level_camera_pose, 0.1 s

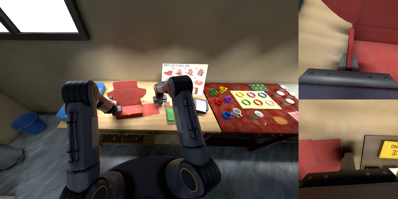R 98 721 555, 10 99 2, 98 -10 15, 0. L -278 721 496, -7 88 47, 99 0 16, 9. Base. Head -9 49. Camera 742, 0 75 66, 100 0 0
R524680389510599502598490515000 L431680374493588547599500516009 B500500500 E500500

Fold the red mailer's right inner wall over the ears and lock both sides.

R524682389 L430683374492587549599500516000
